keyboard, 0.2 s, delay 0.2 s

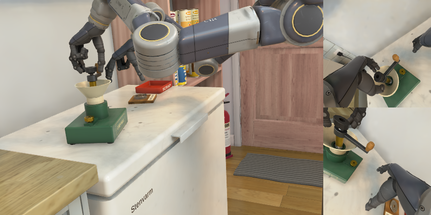R -144 223 1190, 0 100 0, -99 0 16, 96, tips 15 -12 123, 24 105 124, 6 106 125, -10 40 66, -21 39 60. L -222 151 1024, 0 100 0, 93 0 -37, 47, tips 15 -16 125, 23 -78 126, 6 -78 126, -10 -40 66, -21 -39 60. Base. Camera 1208, -2 27 96, 100 8 0

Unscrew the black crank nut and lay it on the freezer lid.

L> f1 w1 e17 x13 thumb 0 -2 0 index 0 3 0 middle 0 3 0
